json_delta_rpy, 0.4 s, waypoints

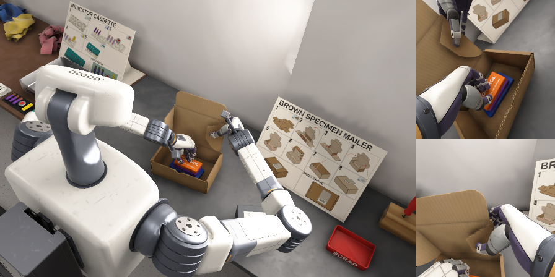R 638 33 170, 3 74 -67, 100 -4 0, 61, tips 14 8 124, 21 85 126, 4 84 125, -12 85 121, -28 87 109. L 510 92 63, 0 -1 -100, -92 40 -1, 14, tips 15 -33 123, 21 -61 125, 4 -63 125, -12 -65 122, -27 -67 109. Base. Camera -203 -427 1134, 59 35 -73, 57 -82 6

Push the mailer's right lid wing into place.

{"right": {"position": {"x": -40.2, "y": -38.2, "z": -2.1}, "rotation": {"roll": 0.0, "pitch": 0.1, "yaw": -0.1}, "grip": 0.61, "thumb": {"thumb_x": 2.0, "thumb_y": 3.0, "thumb_z": 1.0}, "index": {"index_x": -0.3, "index_y": 0.7, "index_z": 0.0}, "middle": {"middle_x": 0.0, "middle_y": -0.3, "middle_z": 0.0}, "ring": {"ring_x": 0.0, "ring_y": -0.3, "ring_z": 0.0}, "little": {"little_x": 0.4, "little_y": -0.7, "little_z": -0.1}}, "left": {"position": {"x": 0.1, "y": 1.7, "z": -10.2}, "rotation": {"roll": 0.4, "pitch": 0.2, "yaw": 0.3}, "grip": 0.20, "thumb": {"thumb_x": -0.3, "thumb_y": 2.7, "thumb_z": 0.9}, "index": {"index_x": 0.0, "index_y": -2.8, "index_z": 0.9}, "middle": {"middle_x": 0.0, "middle_y": -1.1, "middle_z": 0.6}, "little": {"little_x": 0.1, "little_y": -0.4, "little_z": 0.0}}, "base": {"forward": 0.0, "left": -0.1, "turn_left": 0.0}}
